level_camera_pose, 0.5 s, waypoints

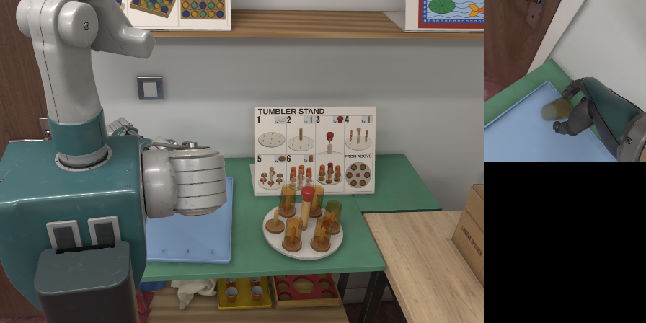R -379 886 1233, 2 100 -2, -29 2 96, 60, tips 15 9 125, 24 84 125, 6 85 125, -10 40 66, -21 39 59. Base. Camera 1867, 2 56 83, 100 -4 0
R405722558502600498471502596060t500500500i500500500m500500500r500500500l500500500 B500500500

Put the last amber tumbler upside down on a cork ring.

R405722558502600498471502596050t500505500i500495500m500495500
